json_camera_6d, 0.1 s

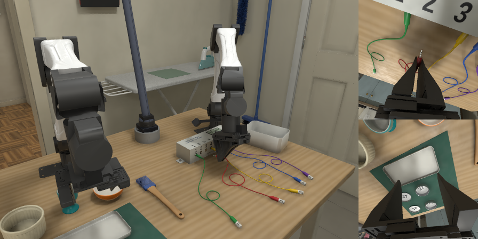R -190 158 593, 2 90 43, 89 -22 41, 75. L 133 125 878, 3 100 8, 72 -7 69, 7. Camera 494, 0 -92 -39
{"right": {"position": [-0.190, 0.158, 0.593], "rotation": [-0.460, -0.368, 0.808, 0.887, -0.216, 0.407], "gripper": 0.075}, "left": {"position": [0.133, 0.125, 0.878], "rotation": [-0.691, -0.036, 0.722, 0.722, -0.075, 0.688], "gripper": 0.007}}

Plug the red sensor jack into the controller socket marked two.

{"right": {"position": [-0.190, 0.158, 0.594], "rotation": [-0.461, -0.368, 0.808, 0.887, -0.216, 0.407], "gripper": 0.075}, "left": {"position": [0.132, 0.124, 0.873], "rotation": [-0.692, -0.046, 0.720, 0.721, -0.073, 0.689], "gripper": 0.000}}
